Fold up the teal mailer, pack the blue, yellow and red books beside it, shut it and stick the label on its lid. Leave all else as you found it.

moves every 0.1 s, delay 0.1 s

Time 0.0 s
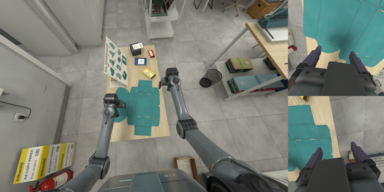C569 R547696347500600500600500509094e558641257 L449697300500600500600500509094e440652210

hold
R500497500 L500497500
R500490500e500491500 L500490500e500491500
R500483500e500482500 L500483500e500482500
R500481501e500478500 L500481501e500478500
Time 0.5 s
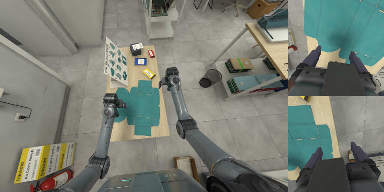C569 R547695347500600500600500509094e558641257 L449696300500600500600500509094e440652210

R500485500e500482500 L500485500e500482500
R500491499e500490500 L500491499e500490500
hold
R500500500
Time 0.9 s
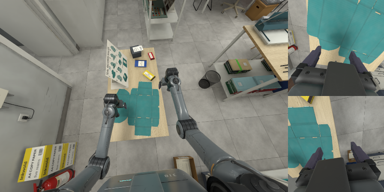C569 R547696346500600500600500509094e558640257 L449697299500600500600500509094e440652210

hold
hold
hold
L500500502
L502498507502502501500
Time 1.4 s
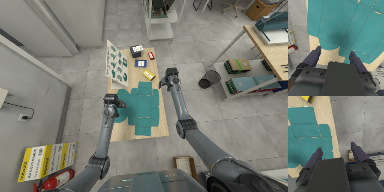C569 R547696347500600500600500509094e558640257 L449697300500600500600500509094e440652210

L506495516505506503500
L511492524508509504500
L516489532511512505500
L520487538514516506500
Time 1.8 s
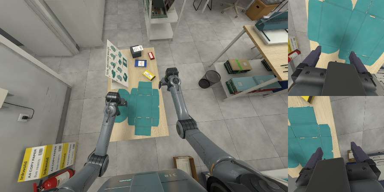C569 R547696347500600500600500509094e558640257 L453694308496599509600504499094e437652216

L525484542516519507500
L531483543517522508500
L535484542518525508500
L537486537517527508500e479487530
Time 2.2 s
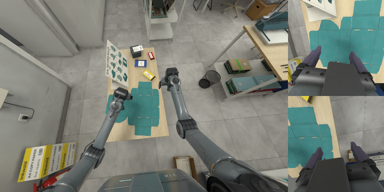C569 R547696347500600500600500509094e558640257 L465687326491593535594520472094e430648227

L538490531516529509500e476484532
L536497524514530509500e475481531
L531506516511530509500e475478529
L521514508508530510500e474476528
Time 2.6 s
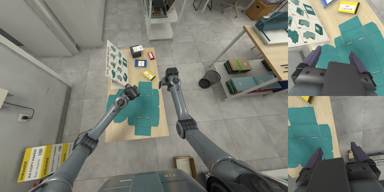C569 R547696347500600500600500509094e558640257 L481684339499582557571541442094e419639242

L508522501504529510500e473474526
L495529495500527510500e473472523
L481533491497524510500e474471521
L468535488494521511500e476471518
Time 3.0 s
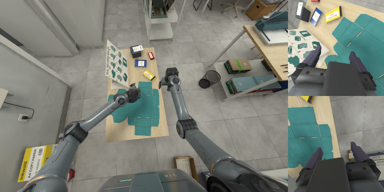C569 R547696347500600500600500509094e558640257 L481697338512581558530553421094e408627252

L457534486491517511500e478471515
L450530486490513510500e479472512
L446524485490510509500e481474509
L446519485490507508500e483477507
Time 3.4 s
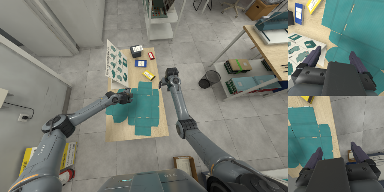C569 R547696347500600500600500509094e558640257 L463709333510588546506546411094e398615258

L450515487490504507500e487481505
L458511488492503506500e490485504
L467507490494502505500e492487502
L478504493496501503500e495492502
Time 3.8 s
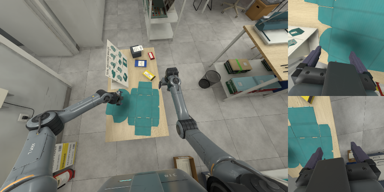C569 R547696347500600500600500509094e558640257 L442715327503594534496534406094e393608259

L489501497497500501500
L496501499
hold
L500500500
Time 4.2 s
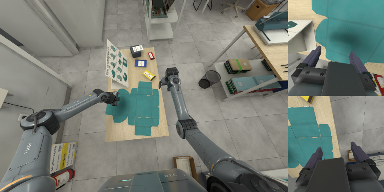C569 R547695347500600500600500509094e558640257 L437715326502595531495531405094e392607259

hold
hold
R499498502501500499500
R497495507503499498500
R495490512505499497500
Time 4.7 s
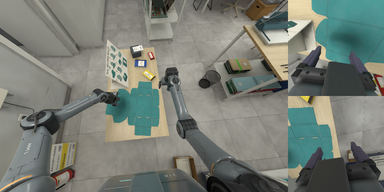C569 R546694348501600502599498510094e558640257 L438715326502595530495531405094e392607259

R493486517508499496500
R489482521510498495500
R485479523512497494500
R481476524514496493500e510493510
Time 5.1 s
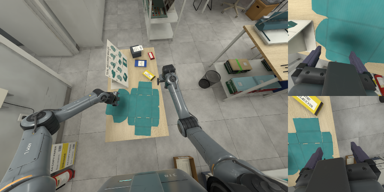C569 R542687357509598517599489512094e560638260 L438715326502595531495531405094e392607259

R476475524515495493500e512491511
R473475522516494494500e512491512
R468477518516493496500e512491511
R467482513516492496500e514491511
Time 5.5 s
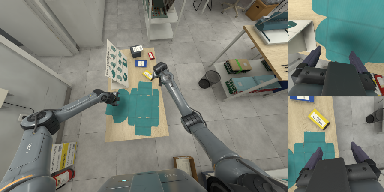C569 R529676366515590541596476516094e566635266 L438716326502595531495531405094e393607259

R471489508515489495500e519490510
R476496503513483494500e524489510
R479502499511476491500e527487510
R482510492507471488500e528486510
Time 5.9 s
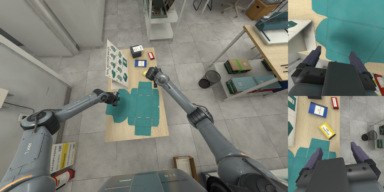C569 R518674368511578562586462533094e575629270 L438716326502595531495531405094e393607259

R486519482503469487500e529484509
R495529474499470487500e530483507
R505537467495472487500e529483505
R515541462492474487500e528483503
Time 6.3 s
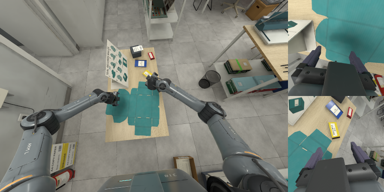C569 R516688355497578563550447569094e588622274 L438716326502595531495531405094e392607259

R524543458490478488500e527484502
R532542456488481489500e525484501
R537539456487484490500e522486499
R539533459487487490500e519487499
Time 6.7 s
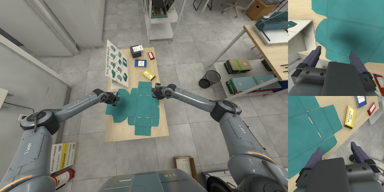C569 R531706336496588547520455587094e599615274 L438716326502595531495531405094e392607259

R537528462488490491500e516488499
R533522466489493493500e513490499
R528516473491495495500e511492499
R521511480493496496500e508494499
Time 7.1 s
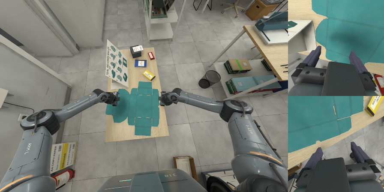C569 R544714322500594533507467594094e605610274 L438716326502595530495531405094e392607259

R513506488496498497500e504497499
R505503496e501499500
hold
hold
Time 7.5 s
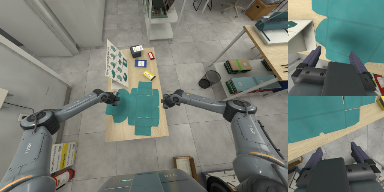C569 R547716320502595531505469595094e606610273 L438716326502595530495531405094e392607259

hold
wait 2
B500498503
B500494508
B501488515
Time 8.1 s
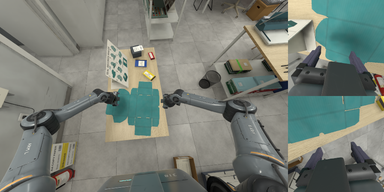C569 R546716320502595531505469595094e606610273 L437715326502595531495531405094e393607259

B501482521
B502477528
B502473535
B503468541
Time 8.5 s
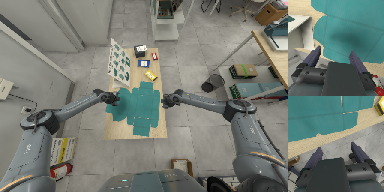C569 R547716320502595531505469595094e606610273 L438715326502595531495531405094e392607259

B503463546
B504459552
B505455557
B505452561
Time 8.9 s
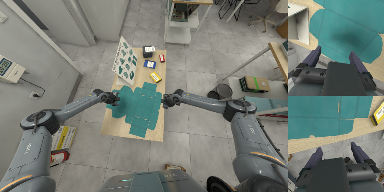C569 R546716320502595531505469595094e606610273 L437715326502595531495531405094e392607259

R500499500 B506448566
B506445570
B507442573
B507440576
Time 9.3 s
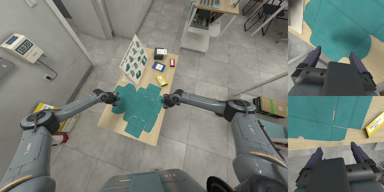C569 R546715320502595531505469595094e605610270 L437715326502595531495531405094e391607262

B508439579
B508437581
B508435582
B508435583
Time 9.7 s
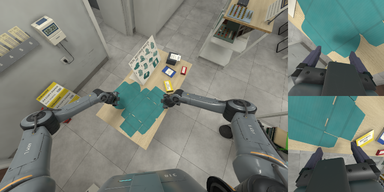C569 R546715320502595531505469595094e606610273 L437715326502595531495531405094e392607259

B509435583
B509435583
B508435582
B508436581
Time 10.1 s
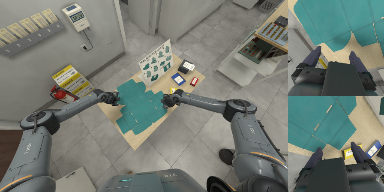C569 R546715320502595531505469595094e605610270 L438715326502595531495531405094e391607262

B508438579
B507440577
B506443573
B506445570
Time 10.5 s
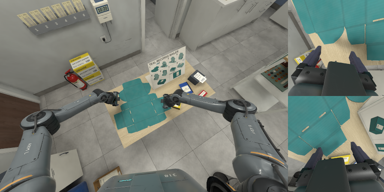C569 R546715320502595531505469595094e605610270 L438716326502595531495531405094e391607262

B506448566
B506451562
B505455557
B504459552
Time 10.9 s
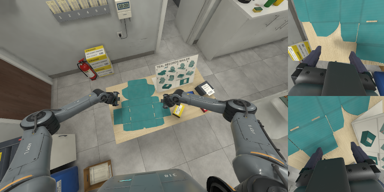C569 R547715320502595531505469595094e606610273 L438715326502595531495531405094e392607259

B503463547
B503468541
B502473535
B501478528
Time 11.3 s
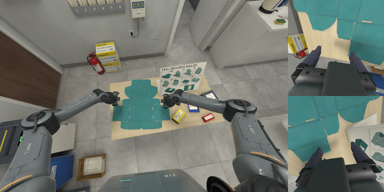C569 R547715320502595531505469595094e606610273 L438715326502595531495531405094e392607259

B501482522
B501488515
B501493509
hold
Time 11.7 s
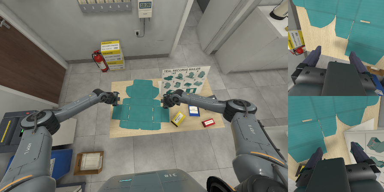C569 R546715320502595531505469595094e606610273 L438715326502595531495531405094e392607259

hold
hold
hold
hold
R502514497500500500460 L502514498500500500460
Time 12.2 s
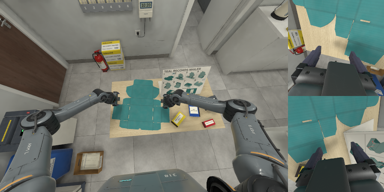C569 R546715320502595531505469595094e606610273 L437715326502595531495531405094e392607259

R504528495500500500460 L504528497500501500460
R504530493500500500460 L505531495500501500460
R503525496 L503525498501500500460
R500519499500500501460 L501519500501500500460
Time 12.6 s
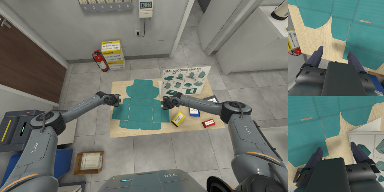C569 R548726318502595531505469595078e603615272 L439726324502595530494530405067e398613259

R500516499500500501460 L500515500500500500460
R501515500500500500460 L500514500500500500460
R500514500500500499460 L500514500500500500469
R499513499500500500472 L500513499
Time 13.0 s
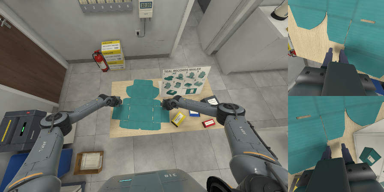C569 R548733318502595531506469595021e600618271 L439733325502595531495531405010e402617259

R499511498 L501511498
R496506495 L505507494
R492501490 L506502488
R489500480500499500500e501501499 L499500475500499500500
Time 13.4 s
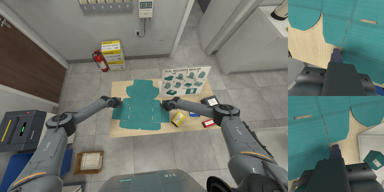C569 R547737316502595531506469595000e599620270 L440737323502595531494531405000e403619258

R490501472500498500500e503501498 L492501464500498500500e475496485
R488501469500497500500 L490501460500497500500e474495483
R488500469500497500500 L490501460500497500500
R488500469499497501500 L491500459500497500500
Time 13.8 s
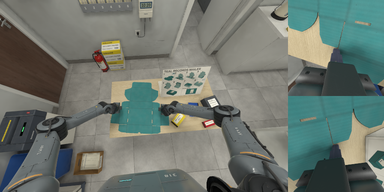C569 R542737303501595531502469595000e600621268 L436737306500595531498531405000e392617250

R488500469500497501500 L490501459
R488500470500497500500 L491501461500498499500
R489500471500497500500 L491500461500497499500
R488500471500497501500 L490500460500497500500e484495482
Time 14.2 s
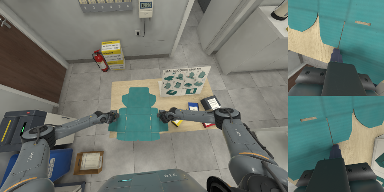C569 R538737292500595531498469595000e601623266 L432737290499595531501531405000e383616241

R488501470500497501500 L491501460500497500500e485494483
R488500470500497500500 L491501461500497499500
R489500471499497500500 L490500463
R494498486 L491498479499499500500
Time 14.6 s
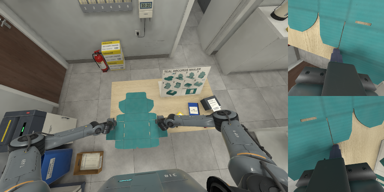C569 R533737279499595531494469595000e600625264 L428737273498595531506531405000e377614233

R502494503e503494504 L492494500
R506479510 L495480510
R502467502500500500540 L500468505500500500540
R493474478501500499540 L520477493500500500540
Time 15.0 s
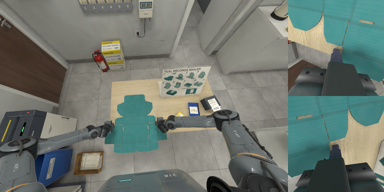C569 R533729278498595531493469595000e605622264 L426729272498595531507531405000e372609231

R486486458501501497540 L541494486500500500540e512512509
R483492448501502496540 L552502482499500500540e521522514
R482492449502501496540 L553502483498500500540e524525513
R482492449502501497540 L552503484493500499540e529528511
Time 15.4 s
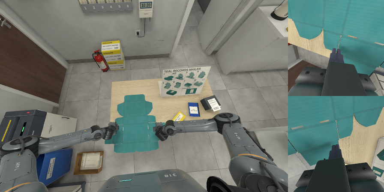C569 R527724261502595532494468595014e600629259 L443727266498595530506530405017e380616235

R483493449502501497540 L552506485488500499540
R482497451504502496530 L552509487482500499535
R480502453506502496500 L548510487479500499500
R477508455509501497500 L529506491485500499500
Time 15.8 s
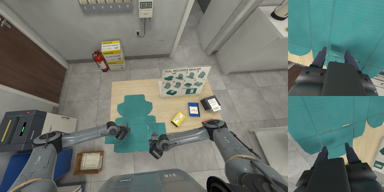C569 R519722239508593537494464593066e588639252 L466730259500600510507510401074e398631240

R476513456511501498500 L510502496493500500500
R473516456512502498500
R476515459512502498500
R485509474508501498500
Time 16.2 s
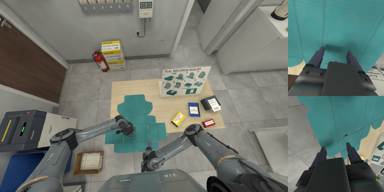C569 R507728217513583554495446584066e562647243 L471731257500600500507500400074e402632241

R495503492503500499500
hold
hold
R503512508 L500508499
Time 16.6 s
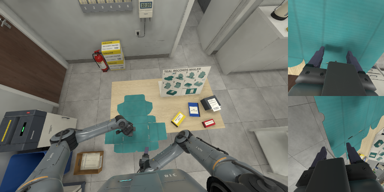C569 R506729216514582556494444583066e559648240 L471731258500600500507500400074e402632241

R505524516 L501515499
R506527520 L502515500
R504523517 L501511501
R502510512 L499509500e502500502
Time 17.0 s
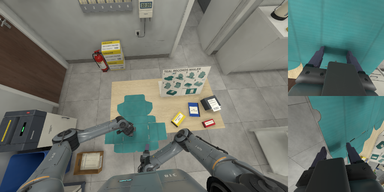C569 R508739222514582556494444583066e557647243 L471737258500600500507500400074e404634241

R500495508 L499508499
R500485505
R500480505499500501500
R499481508492498504500
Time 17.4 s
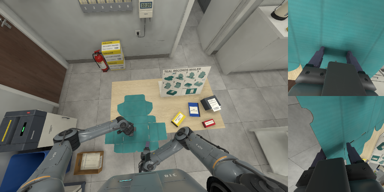C569 R508736225513582556494445583067e561646246 L472737258500600500507500400074e405633241

R498482511484496506500
R497484515480495508500 L499508499
R495486517480496509500e544488510
R495489520481498506500e538497491
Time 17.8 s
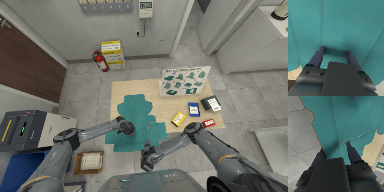C569 R507728230500595531493469595067e579642252 L472737258500600500507500400074e404633241

R496493522482500502500e525507474
R497497524483500499500e509511470
R499500526484500499473e494511477
R501506516488501499500e493507489
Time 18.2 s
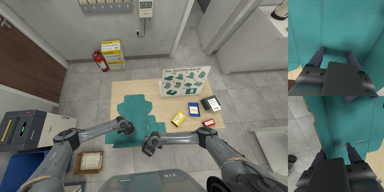C569 R505727238499600507492493599067e584645241 L472737258500600500507500400074e405634241

R502514502495501499460
R502513491499500499460
R502507487501500500460
R502503486501501500460
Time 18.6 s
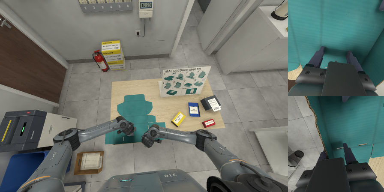C569 R506731237500600499493501600033e584646240 L472737258500600500507500400074e405633241

R503501487
R502501492
hold
hold
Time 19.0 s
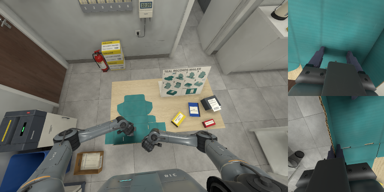C569 R506731233500600500493500600007e584646239 L472737258500600500507500400074e405633241

hold
L483491499500501500460
L466476500500501499460
L457473506501500495460
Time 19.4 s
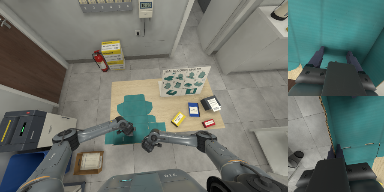C569 R507731233500600501493499600007e584646239 L464732258501600500507500400074e397630240

L456481512501500490500
L455492515500500485500
L454500519501500482460
L454503521502499481460
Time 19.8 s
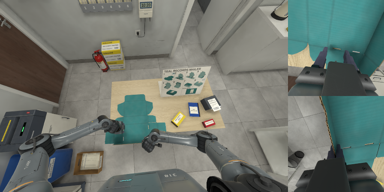C569 R506731233500600500494500600007e584646239 L447728263517599501507499400040e378617231

L455503521502499481466
L454503521502500481500e487485492
R500498499 L457503519502500482500
R500483499 L473509511501500489500
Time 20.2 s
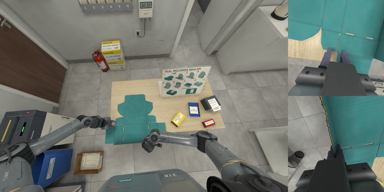C569 R506730233500600500494500600007e584646238 L425729273547588504507500400010e372610226

R500467498 L492517501500500496500
R497463499500499501500e487514446 L503517497
R496472500e481513422 L501508497
R499481500e478506419 L498502498
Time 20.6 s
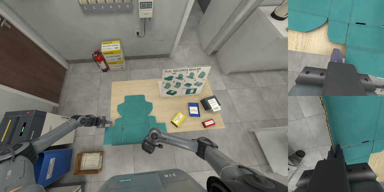C569 R505717233498600500493500600007e580651216 L423734273550587504507500400000e374614227

R503483499500500499500e477499433
R503482501e478495447
R501482501e481493459
R501486500e486494471 L506500500
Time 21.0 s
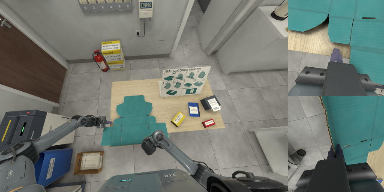C569 R506710233499600500493500600007e571650192 L423735273550587504507500400000e374614227

R501493500e494497487 L520500502
R500506501e510503512 L525500503
R498523501e533507552 L514500502
R499536500e545504582
